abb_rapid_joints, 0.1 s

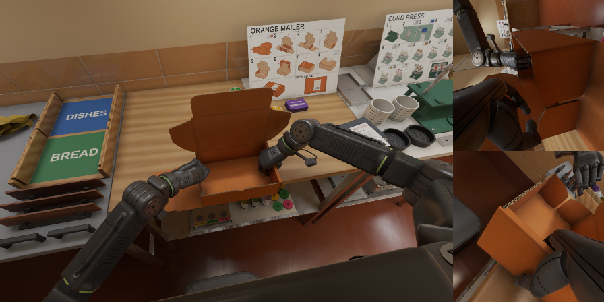R joints 40 53 -62 93 91 -62 -66, 443 -217 15, 0 -9 -100, -3 100 -9, 3, tips 14 26 104, 17 42 105, 4 43 104, -11 42 102, -24 42 91. L joints 5 27 -36 117 33 -37 -71, 462 22 85, 81 -12 -58, 8 99 -10, 3, tips 14 -28 91, 15 -52 92, 5 -37 53, -9 -36 47, -18 -34 43. Torso joints 824. Base. Head -10 54. Camera 124 -14 624, 58 -10 -81, -17 -98 0
T_ROB_R: MoveAbsJ [40.1,52.9,-61.8,92.8,90.9,-62.3,-66.5], vmax, fine, tool0;
T_ROB_R: g_MoveTo 3.5;
T_ROB_R: Set_thumb [13.6,26.4,104.1];
T_ROB_R: Set_index [16.9,42.3,105.0];
T_ROB_R: Set_middle [3.7,42.6,104.2];
T_ROB_R: Set_ring [-10.9,42.2,102.3];
T_ROB_R: Set_little [-23.7,41.9,91.2];
T_ROB_L: MoveAbsJ [4.8,26.7,-36.0,117.4,33.3,-37.5,-70.8], vmax, fine, tool0;
T_ROB_L: g_MoveTo 3.5;
T_ROB_L: Set_thumb [14.2,-28.4,90.7];
T_ROB_L: Set_index [15.2,-51.5,92.1];
T_ROB_L: Set_middle [5.2,-37.5,53.4];
T_ROB_L: Set_ring [-8.6,-36.0,47.3];
T_ROB_L: Set_little [-18.3,-34.5,42.7];
Set_torso [823.7];
Set_base [0.0,0.0,0.0];
Set_head [-10.0,54.0];

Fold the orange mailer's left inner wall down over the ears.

T_ROB_R: MoveAbsJ [40.8,52.6,-62.8,93.5,88.0,-62.6,-63.7], vmax, fine, tool0;
T_ROB_R: g_MoveTo 0.0;
T_ROB_R: Set_thumb [16.7,59.9,87.1];
T_ROB_R: Set_index [16.2,24.5,95.6];
T_ROB_R: Set_middle [3.8,34.4,100.1];
T_ROB_R: Set_ring [-9.7,36.7,99.8];
T_ROB_R: Set_little [-22.5,42.1,91.5];
T_ROB_L: MoveAbsJ [4.2,33.8,-28.6,124.7,46.8,-45.4,-63.5], vmax, fine, tool0;
T_ROB_L: g_MoveTo 24.4;
T_ROB_L: Set_thumb [13.2,-12.4,90.7];
T_ROB_L: Set_index [13.2,-67.5,91.1];
T_ROB_L: Set_middle [5.2,-36.5,60.4];
T_ROB_L: Set_ring [-8.6,-35.0,51.3];
T_ROB_L: Set_little [-18.3,-33.8,46.5];
